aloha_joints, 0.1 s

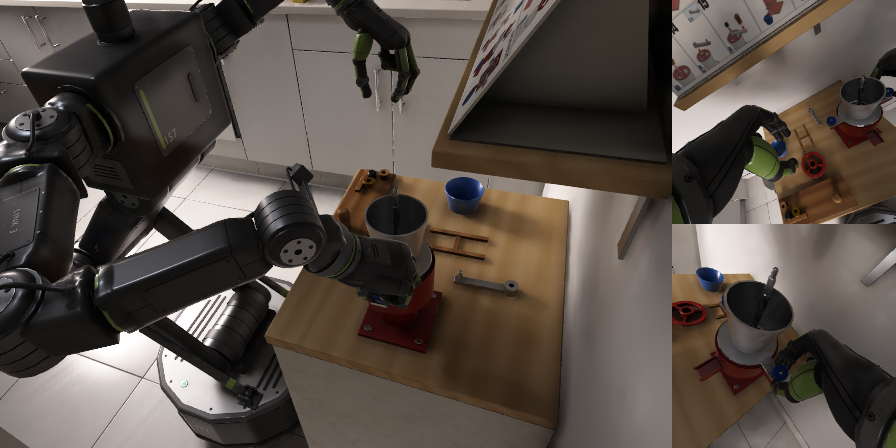R joints 82 54 -76 94 -92 60 -168, 547 -199 171, -9 15 -99, 86 51 0, 21, tips 15 26 125, 24 61 126, 6 62 126, -10 40 66, -22 39 60. L joints 119 40 -91 114 83 -79 81, 462 84 323, 0 -17 -98, -100 -1 1, 35, tips 15 -21 124, 24 -72 125, 6 -72 125, -10 -40 66, -21 -39 59. Torso joints 341. Base. Camera 687 -588 686, -34 66 -68, 92 37 -10
[2.072, 0.699, -1.593, 1.987, 1.456, -1.382, 1.406, 0.37, 0.015, -0.021, 0.124, 0.024, -0.072, 0.125, 0.006, -0.072, 0.125, -0.010, -0.040, 0.066, -0.021, -0.039, 0.059, 1.427, 0.935, -1.324, 1.644, -1.607, 1.043, -2.930, 0.22, 0.015, 0.026, 0.125, 0.024, 0.061, 0.126, 0.006, 0.062, 0.126, -0.010, 0.040, 0.066, -0.022, 0.039, 0.060, 0.341, 0.000, 0.000, 0.000]

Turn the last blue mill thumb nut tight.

[2.073, 0.700, -1.593, 1.988, 1.456, -1.382, 1.407, 0.37, 0.015, -0.021, 0.124, 0.024, -0.072, 0.125, 0.006, -0.072, 0.125, -0.010, -0.040, 0.066, -0.021, -0.039, 0.059, 1.431, 0.941, -1.329, 1.665, -1.637, 1.042, -2.872, 0.13, 0.016, 0.036, 0.123, 0.024, 0.059, 0.125, 0.006, 0.058, 0.124, -0.010, 0.040, 0.065, -0.021, 0.039, 0.060, 0.341, 0.000, 0.000, 0.000]
